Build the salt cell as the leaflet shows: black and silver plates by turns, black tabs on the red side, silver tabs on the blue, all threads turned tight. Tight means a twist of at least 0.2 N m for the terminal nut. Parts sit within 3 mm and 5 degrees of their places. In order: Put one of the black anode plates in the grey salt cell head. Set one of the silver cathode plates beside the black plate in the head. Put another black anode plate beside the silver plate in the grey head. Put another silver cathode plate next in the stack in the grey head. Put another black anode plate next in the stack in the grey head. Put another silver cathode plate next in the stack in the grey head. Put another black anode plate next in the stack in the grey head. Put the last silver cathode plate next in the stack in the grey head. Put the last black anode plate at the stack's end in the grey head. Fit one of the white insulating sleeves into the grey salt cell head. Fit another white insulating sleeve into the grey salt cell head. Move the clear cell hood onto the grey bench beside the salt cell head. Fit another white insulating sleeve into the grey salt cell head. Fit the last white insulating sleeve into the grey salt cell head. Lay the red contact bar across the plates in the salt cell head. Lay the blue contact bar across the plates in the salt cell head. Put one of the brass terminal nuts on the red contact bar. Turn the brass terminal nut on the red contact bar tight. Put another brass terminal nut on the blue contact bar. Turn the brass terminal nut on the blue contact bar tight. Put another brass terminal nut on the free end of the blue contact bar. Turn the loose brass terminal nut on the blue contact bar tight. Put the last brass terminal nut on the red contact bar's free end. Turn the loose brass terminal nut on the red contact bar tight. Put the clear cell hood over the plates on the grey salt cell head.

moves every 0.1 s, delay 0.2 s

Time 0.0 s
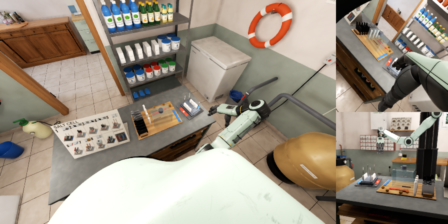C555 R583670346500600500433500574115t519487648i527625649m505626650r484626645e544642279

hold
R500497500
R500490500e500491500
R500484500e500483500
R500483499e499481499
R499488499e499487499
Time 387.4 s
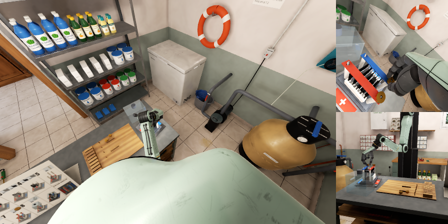C555 R473698363500600500550500587011t512540648i531568649m507573650r487550569e483667255

hold
R502499500500502500500t519530488
R502499500500511500500
R502499500499520500500
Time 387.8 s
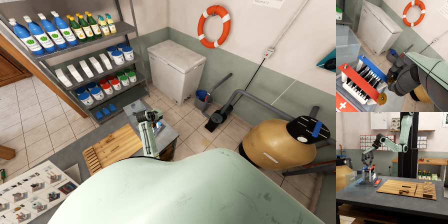C555 R473699363500600500551500586011t513540648i531568649m506573650r487552568e483667256

R502499500499516500500t519531488i496488495
hold
Rt518532487i496486495m501481491
Rt514534486i497485494m501479490
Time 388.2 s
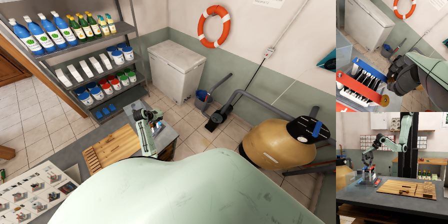C555 R473699363500600500567500575012t515539648i531569649m506573650r487552568e481667259

Rt497516494i498489496m500483492
Rt494497501i499496498m499496498
Rt494487505i500501500m497505502
R497501494t494487504m499507502
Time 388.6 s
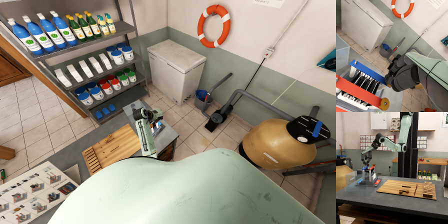C555 R473698364500600501568500574000t536556643i530568649m508567648r487552568e480666259

Ri500501500
Rt496492502m500503500
R501503498t497494501i500501499m500503499
R501503498t494489502i500506500m500507500r500499503
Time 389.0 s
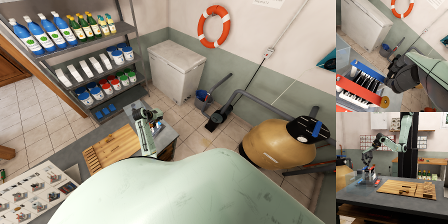C555 R473698364500600501568499574008t532546647i530571649m506574650r487552568e481666260

Rt489486502i500510501m501506500r500497507
Rt487486501i500511501r500497508
R500500500t493495500i500505501m502501500r500498508
Rt498500500
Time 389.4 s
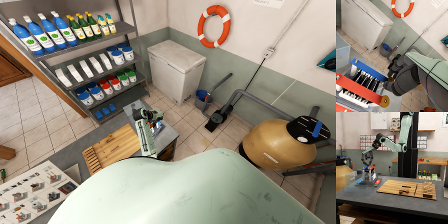C555 R473698363500600500568500574028t524533649i530578649m507581650r487550572e481666260

Rt500503500r500500503
hold
Rr500500501
hold
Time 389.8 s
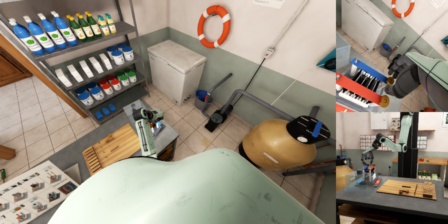C555 R473698363500600500568500574032t520530649i530581650m508581650r487549579e481666260

hold
R500485500500498500500t500497500i501503500m500503500
R498471500500495500500t500496500i501504500m500504500
R491471499500489500500
R484479497500484500500
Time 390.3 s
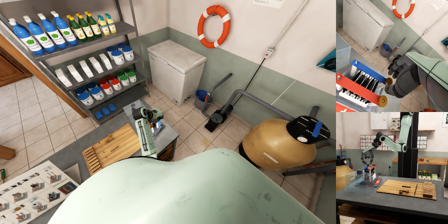C555 R473694363500600500566500575034t519530649i531583650m508582650r487549579e481666260

R477491495500482500500
R471503495500482500500
R470509495500482500500
R470510495500482500500
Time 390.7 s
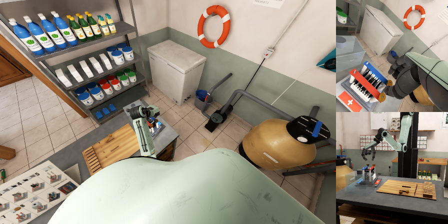C555 R463687361501600500543500590039t519527649i531585650m508585650r487549579e480667259

R470511495500482501500
R471512495500483501500
R471511494500483501500
R470511494500482501500
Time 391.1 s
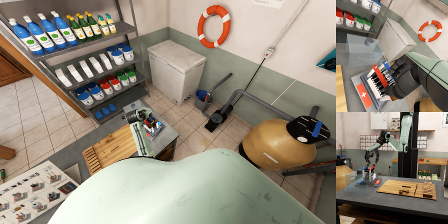C555 R450692359501600500517500599039t519527649i531585650m508585650r487549579e480667256

R470511495500482501500
R471511495500482501500
R471511495500482501500
R470511495500482501500
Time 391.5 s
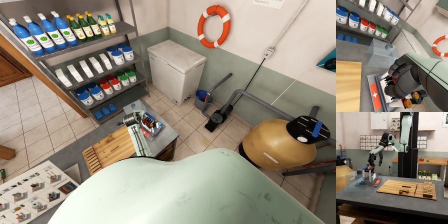C555 R437697357501600500489500599039t519527649i531585650m508585650r487549579e480667254

R470511495500482501500
R471511495500482501500
R471511495500483501500
R470511495500483501500
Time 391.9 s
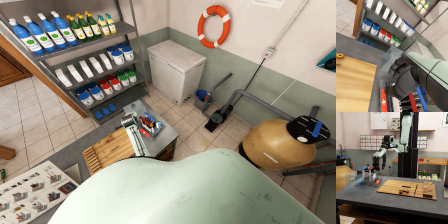C555 R423702354501600500462500592039t519527649i531585650m508585650r487549579e478667255

R470511495500482501500
R471511495500482501500
R471510496500482501500
R471511495500482500500
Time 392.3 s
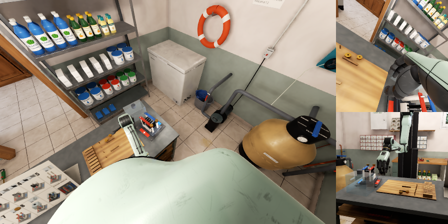C555 R410707352501600500438500578039t519527649i531585650m508585650r487549579e475666259

R470511495500482501500
R470511495499483501500
R470510495499483501500
R470510495500482501500
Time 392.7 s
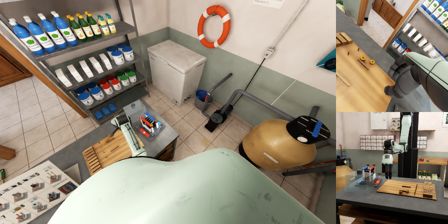C555 R397712350501600500419501559039t519527649i531585650m508585650r487549579e470664264

R471511495500482501500
R471511495500482500500
R471510495500482500500
R470510496500483501500
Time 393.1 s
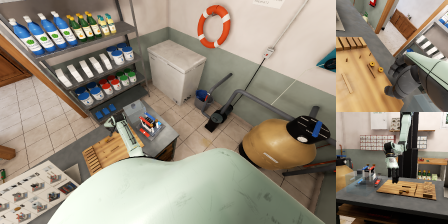C555 R384717347501600500406501534039t519527649i531585650m508585650r487549579e463660272

R471510496500483501500
R474509495500484501500
R484505497500490501500
hold
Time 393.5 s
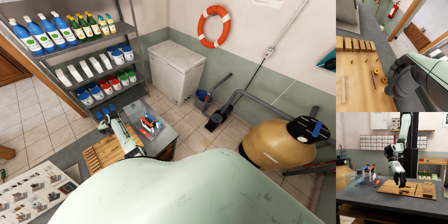C555 R372721345501600500401501511039t519527649i531585650m508585650r487549579e456655279

hold
hold
R501508500
R500516500
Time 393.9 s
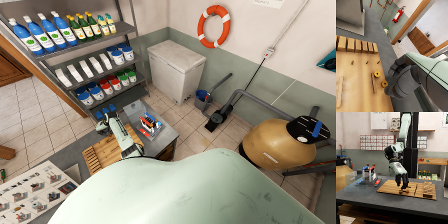C555 R370721345500600500400500505039t519527649i531585650m508585650r487549579e453652282

R500518500
R500516500
R500514500
R500512500500500500500
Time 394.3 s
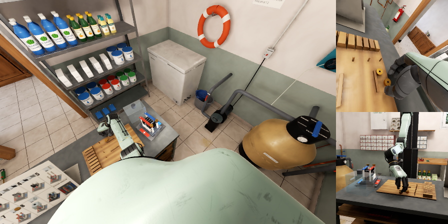C555 R370728345500600500400500505039t519527649i531585650m508585650r487549579e453651282

R500507500
hold
hold
Rt500503500i500498500m500498500
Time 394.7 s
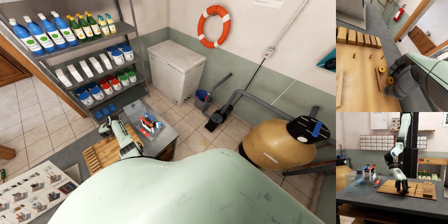C555 R370732345500600500400500505039t519527649i531585650m508585650r487549579e451650284

Rt500507500i500494500m500494500
hold
Rt500505500i500494500m500494500
Rt500504500i500494500m500494500
Rt500504500i500494500m500494500
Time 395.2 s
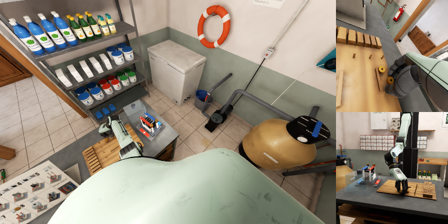C555 R370732345500600500400500505029t519532649i531581650m508580650r487549579e451650284

Rt500504500i499494500m500494500
Rt500505500i499494500m500494500
Rt500502499i499498499m500499499
Rt500506498i500498499m500498498r500500499
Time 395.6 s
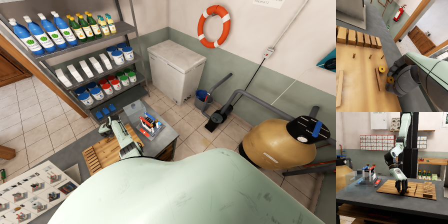C555 R370732345500600500400500505019t520536649i531574650m508573651r487549579e451650284

Rt501509497i500497498m500497498r500500496
hold
Ri499496499r500500496
Rr500500497
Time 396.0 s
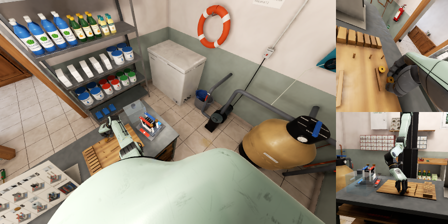C555 R370732345500600500400500505017t520537648i531573650m509573650r487549577e451650284

Rm499496498r500500497
R500498500r500501497
R501489500r500501497
R502480501
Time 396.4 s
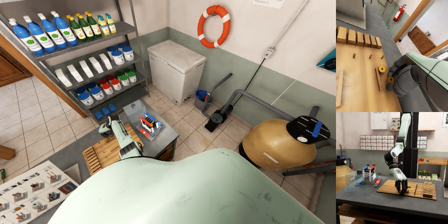C555 R370732345500600500400500505017t520537648i531574650m508573650r487549573e451650284

R508477504i499495499r500501497
R516477507
R524480511499501500500
R530483515t500507498r500501498
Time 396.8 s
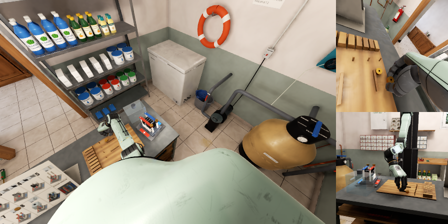C555 R371725346500600501400500505017t520537648i531574650m508572650r487550570e454652282

R536483519
R540481520
R542480521500501499500
R543479521
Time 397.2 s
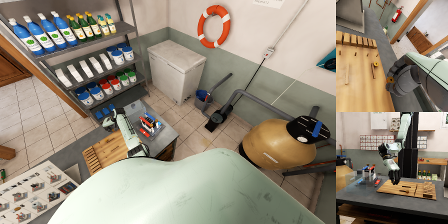C555 R387715353499600500400499506017t519537648i530573650m508572650r487551567e462654283

R543479521
R542479521
R542479522499501499500
R543479522
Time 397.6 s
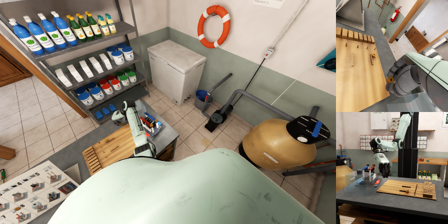C555 R403707361500600500400500507017t519537648i530573650m508572650r487551567e468655285

R543479522500501499500
R543479521
R542479521500501500500
R541480521
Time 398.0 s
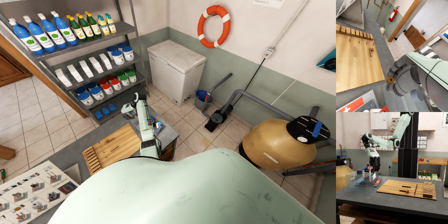C555 R425697372500600500400500509017t519537648i530573650m508572650r487551567e476652292

R539482520
R535486517
R526501512
R516515508499501499500
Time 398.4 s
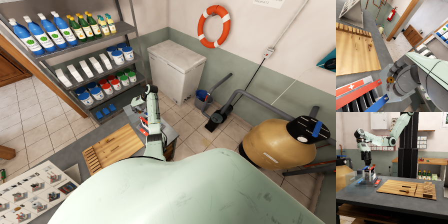C555 R442688381499600500400499509017t519537648i530573650m508572650r487551567e483647300

R507512504
hold
hold
R500500499
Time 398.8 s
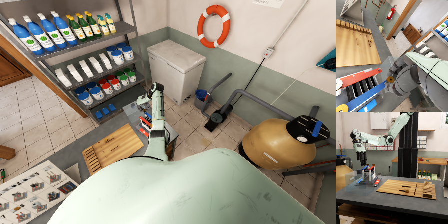C555 R449692384500600499401500510017t519537648i530573650m508572650r487551567e485646301

R500501499t499507498i500495498m500497499
R500505500
R500509500
R500507500
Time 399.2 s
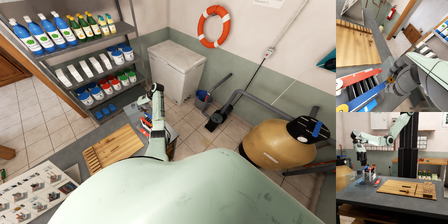C555 R448692383500600500401500510017t519537648i531573650m508572650r487551567e485647301

R499504500t501508498i499497499m500497499
R500502500501500500500
R501501499
R501501499
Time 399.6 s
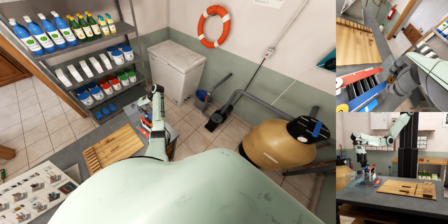C555 R448695383500600500401500510017t518537648i531572650m508573650r487551567e485647300

R501501501
R500503501t502508499
R499504500
hold
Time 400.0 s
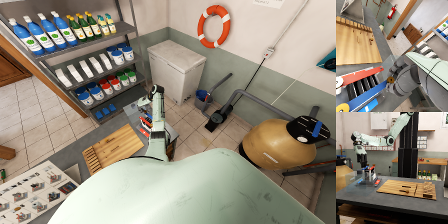C555 R449696384500600500401500510017t518537648i531573650m508573650r487551567e485647300

hold
hold
R500501500t502515495i499492497m500493497r500500502
R500503500t502516495
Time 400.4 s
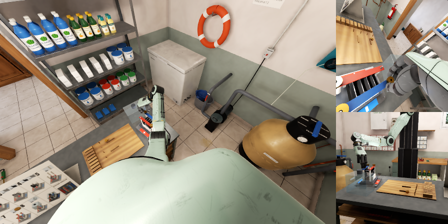C555 R449697384500600500401500510017t519537649i531573650m508573650r487551567e485647300

R500503500t501505499i500497499m500498499r500500501
R500502500t500499500i500501500m500501500r500500499
Rt500498500
R500500499i499501500m500501500
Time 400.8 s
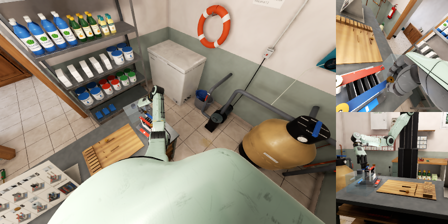C555 R449698384500600500401500510018t519537649i531573650m508573650r487551569e485647300

Rt500499500i500501500m500502500r500500499
R499501500t500497500i500503500m500504500
R499501500t500495500i500504500m500504500
Rt500497500
Rt500499500i500502500m500502500r500499504
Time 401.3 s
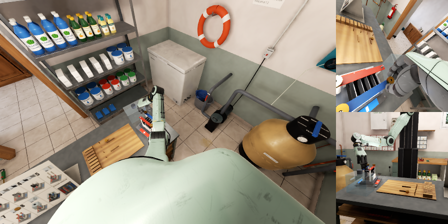C555 R448698384500600500401500510023t519534649i531576650m508576650r487551567e485647300

Rt501501500i500501500r500499506
Rt501503500i500499500m500498500r500497512
R500500500500502500500t501506500i500496500m500495500
R500500500500504500500m500495500r500499506
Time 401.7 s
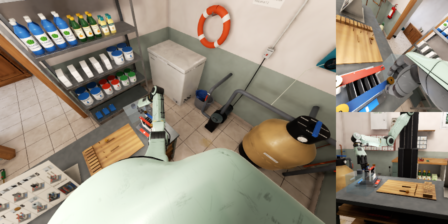C555 R448698384500600500401500510028t519532649i531579650m508579650r487550572e485647300

R500500499500504500500t500505500i500496500m500495500
R500500499500504500500t500503499i500499500m500499499
R500500500500505500500t501513496i499495498m499495497r500500498
R499500500500507500500t503523492i498491497m499490495r500500496
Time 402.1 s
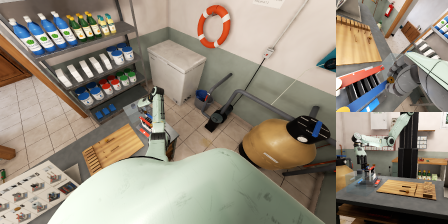C555 R448698383500600500401500516019t519536649i531574650m508574650r487548580e485649298

R499500500500519500500t504528490i498488496m499487494
R499500500500532500500t504530489i498488496m499486494r500500496
R499499500501536500500r500500497
R498499500501536500500i498487496r500500497
